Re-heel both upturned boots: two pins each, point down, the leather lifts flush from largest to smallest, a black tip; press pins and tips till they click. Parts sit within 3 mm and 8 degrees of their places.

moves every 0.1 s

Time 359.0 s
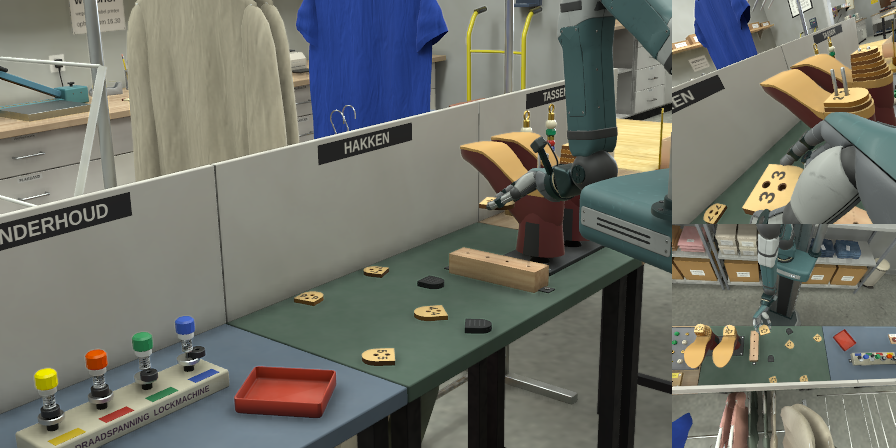C516 R574614675419550532537501593034t516513624i515581625m506544567e605504633

R534471542501512499500
R534470542500511499500
R535470542500511500500
R535472542500511500500
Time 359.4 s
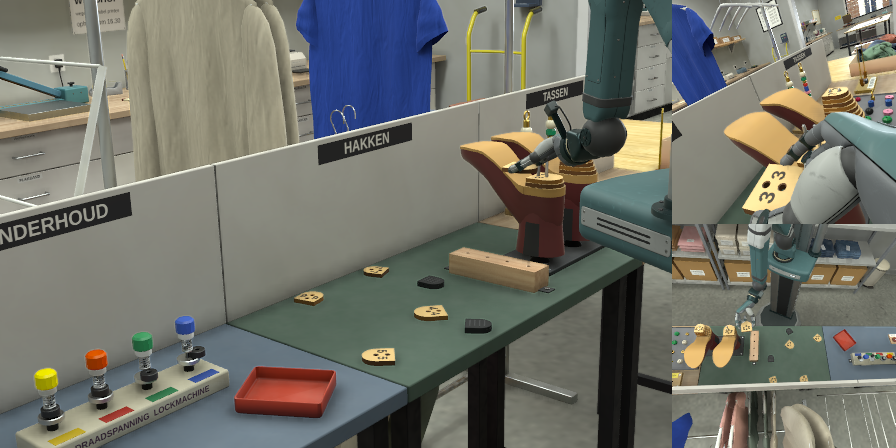C516 R589601694426550544551500586034t516513624i515581625m506544567e619493627

R535474543500510500500
R534479541500509500500
R531487536500508500500
R520500522500505500500
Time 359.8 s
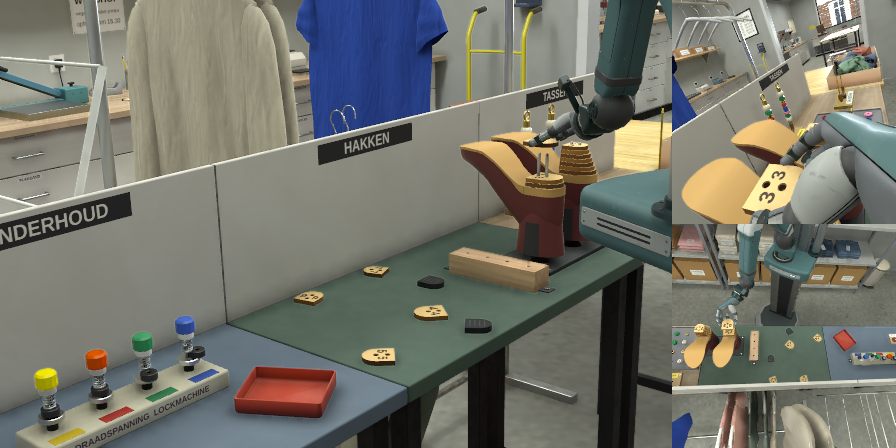C516 R601594710432550553562501579034t516513624i515581625m506544567e627489624

R510511509
R504510503
hold
hold
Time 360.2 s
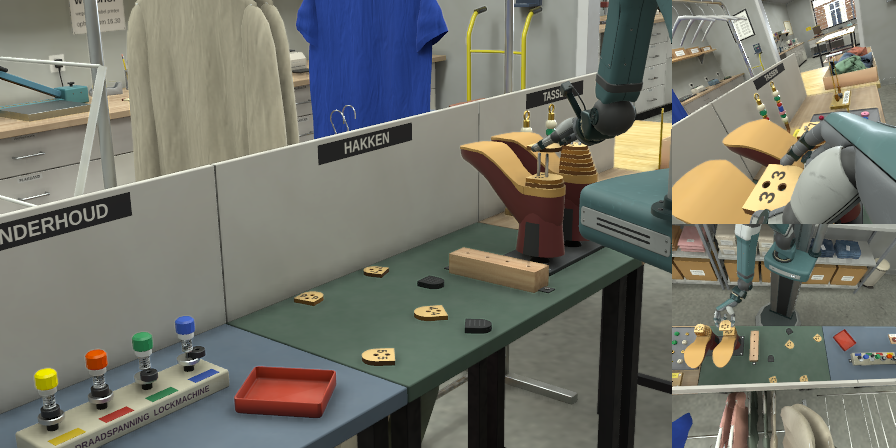C516 R603597711432550554563500578034t516513624i515581625m506544567e628491628

R501500499500500500500
hold
R500500500
R500501500500500499500
R499503499500499498500
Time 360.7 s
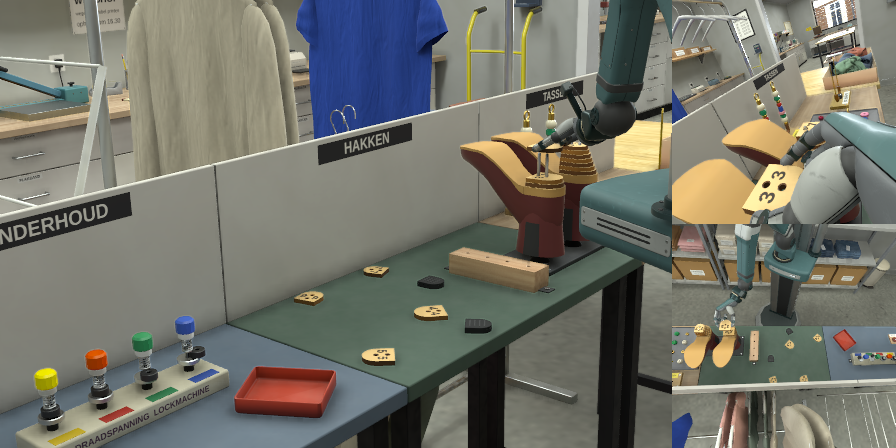C516 R603597711433551554562500578034t516513624i515581625m506544567e628491628

R499505499
R499506500
R500506500499500499500
R500506500
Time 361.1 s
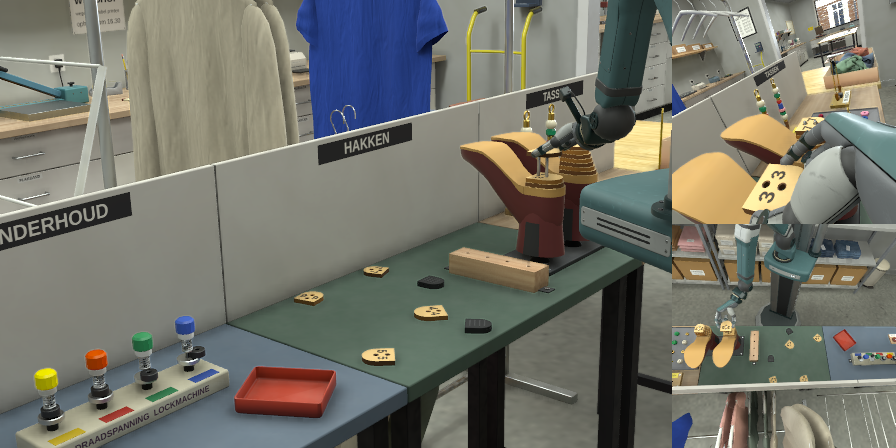C516 R603600711433552553562499579034t516513624i515581625m506544567e627493629

R500505500500500500500
hold
R500501500
hold
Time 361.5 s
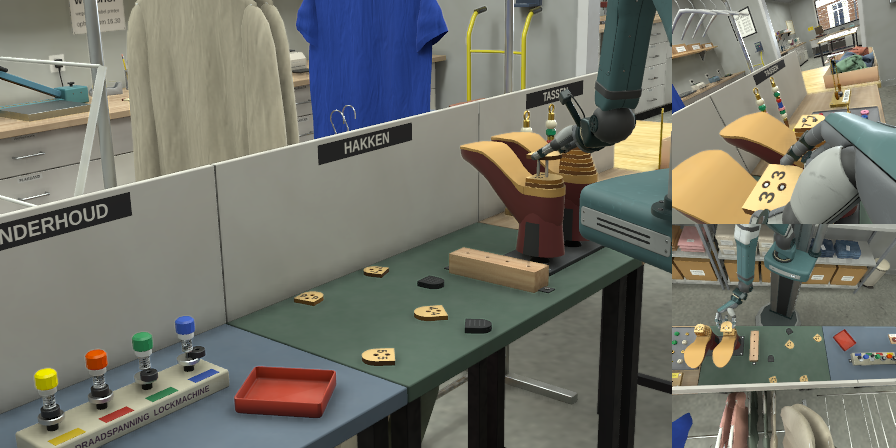C516 R603601711433552553562499579034t516513624i515581625m506544567e627494630

hold
R500499500t500502500i500498500
R500497500t500501500i500501500
R500492500t500498500i500502500
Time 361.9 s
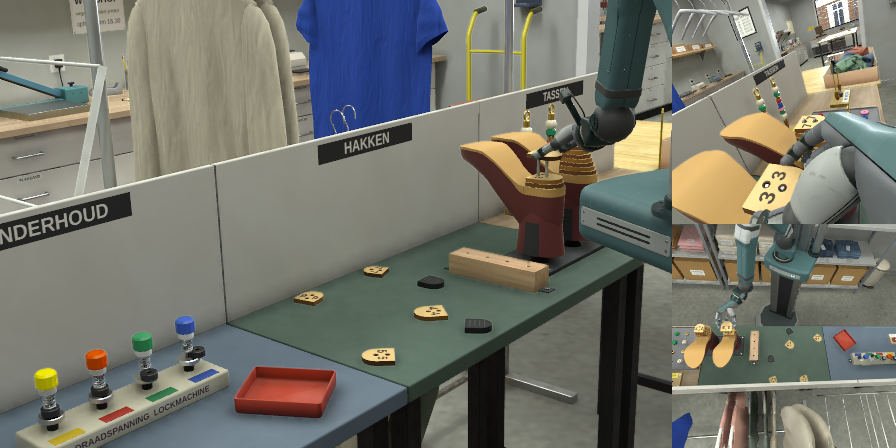C516 R603600711433552553562500579035t515512624i515582625m506544567e627493630

R500488500t500496500i500503500
R500491500
Rm500500503
Rt500499500m500500505
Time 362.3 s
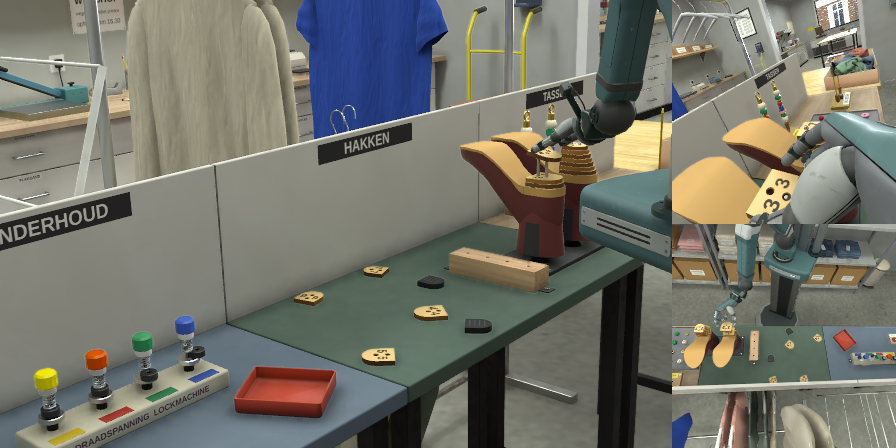C516 R603597711433552553562499579040t516509624i515584625m506544569e628491627

Rm500500505
Rt499507500i500494500m500500504
R500500500498499497500t500504500i501497500
R500499501496498494500t500515499i501486499m500500499
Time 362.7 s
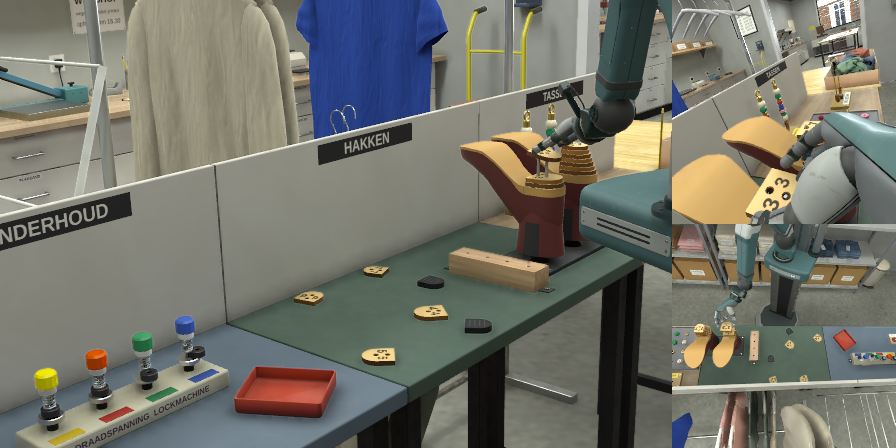C516 R603598711434555551561499579034t515513624i515581625m506544574e628491627

R499498502492495489500t500508500i500495500m500500501
R499497502489493485500t500503500i500495500
R498497503488490482500t500501500i500498500
R498498504489488482500t501509498i501489498m500500499
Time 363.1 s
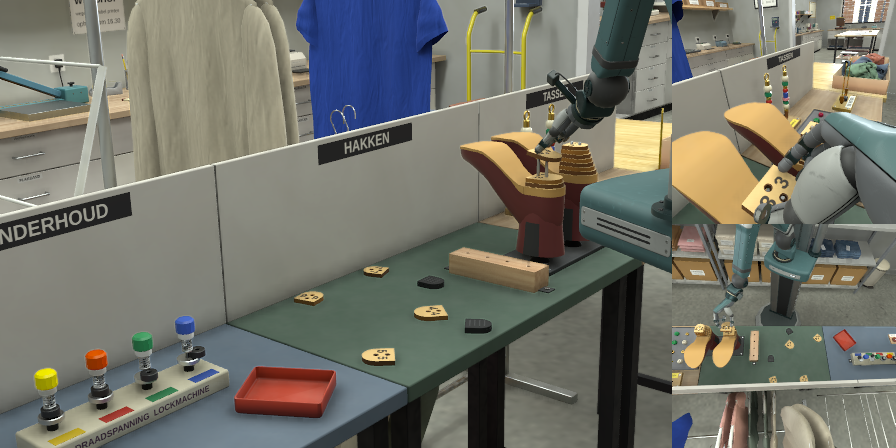C516 R602597711444575534551499586023t515520624i515573625m506544574e629486621

R498498503491489485500t500502500i500498500m500500501
R499499502494492489500t500508499i500492499m500500499
R500506501497495494500t499496501i499504501m500500501
R500513500
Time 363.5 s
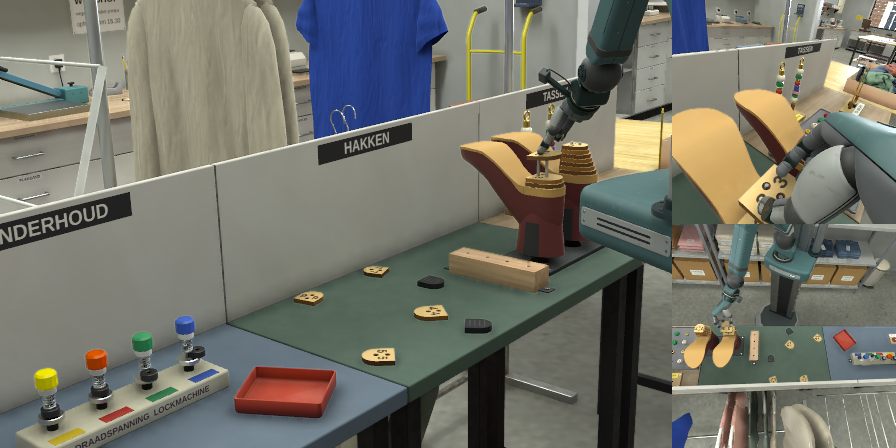C516 R602599712452585522541500591016t515525624i515569625m506543574e629486620

R500517500
R500518500i500504501
R500519500
R500518500t500498501i500503501
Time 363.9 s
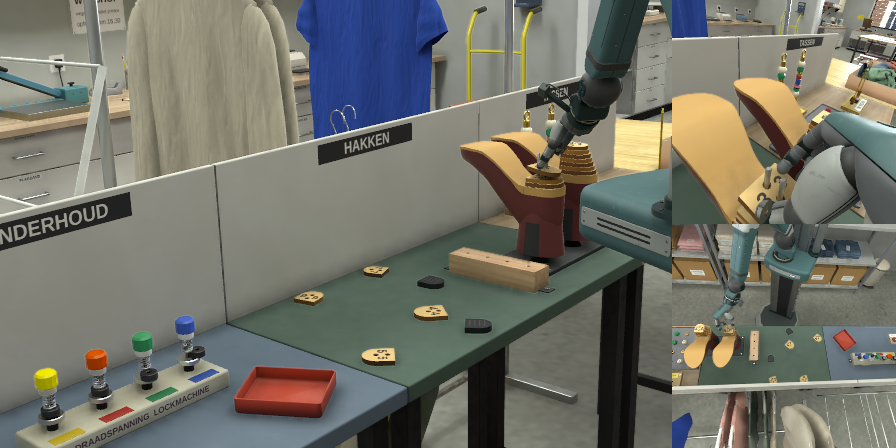C516 R602606712452585522541500591021t515522624i516572625m506543574e628489625

R500515500
R500511500i499502500
R500508499t498498500
hold
Rt497498500
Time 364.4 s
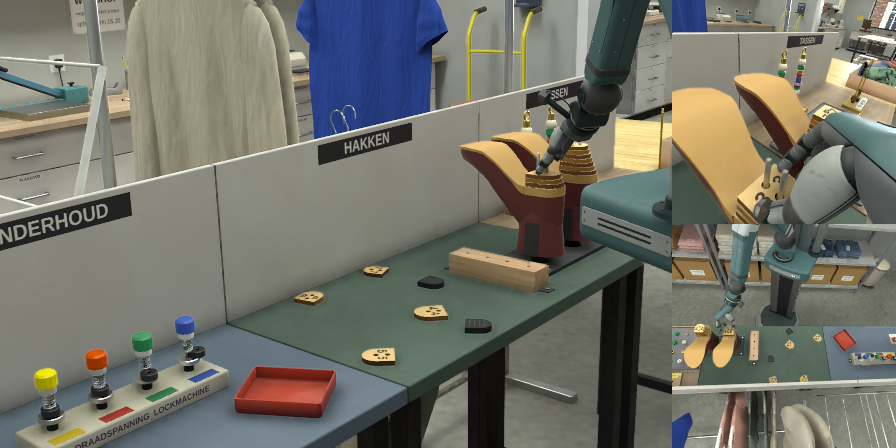C516 R602608711452585522541499591022t517522624i516573625m506543574e627491627

Rt496498500
R501506500t496491500i499507500
R501497500t495476499i498522499
R500486500t495471498i498526498
R498469499500499499500t499482499i500516499
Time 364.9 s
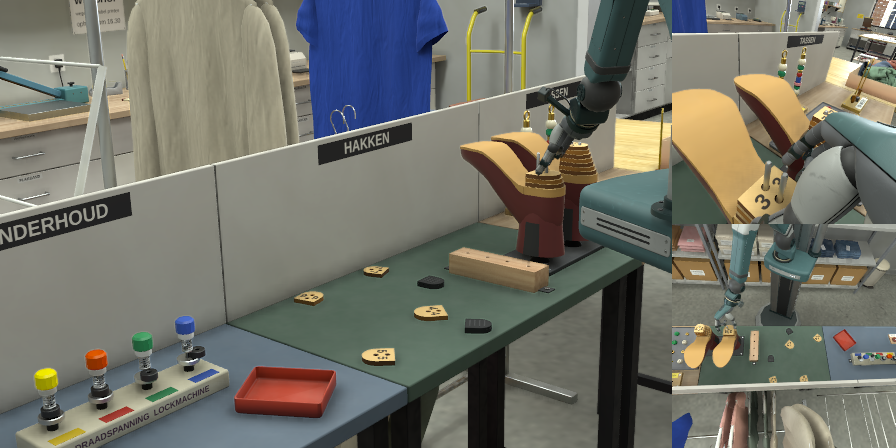C516 R602606712452585522541500591049t513503624i514591625m506543574e628489625

R495462495499496497500t502497500i501502500
R487474488497489491500t502505501i501496501
R479491482495482486500
R474504479496478484500i500498500
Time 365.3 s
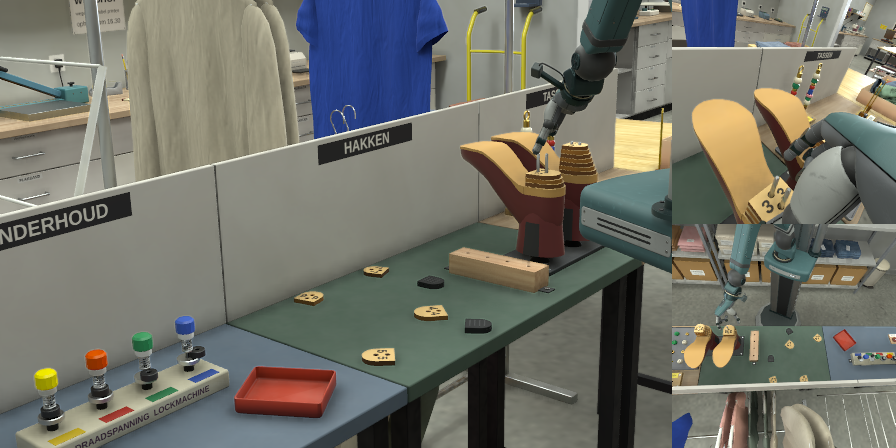C516 R598596706460591511526500596053t515501624i515593625m506543574e628483615

R472509477498477485500
R472514476499476485500i500499500
R472518475500476486500
R472521475501475486500
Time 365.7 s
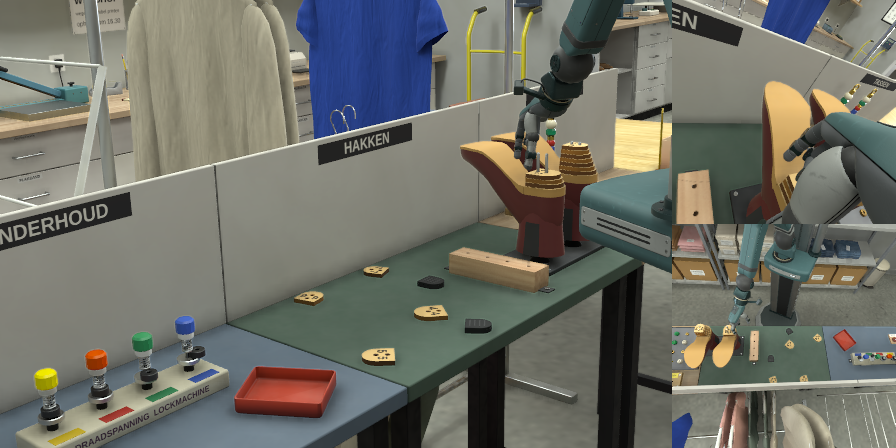C516 R587602696480598499491499600051t515501624i515592625m506543574e623483615

R472522475502475487500
R472523474504475488500
R472523473505474488500
R473522474506475489500
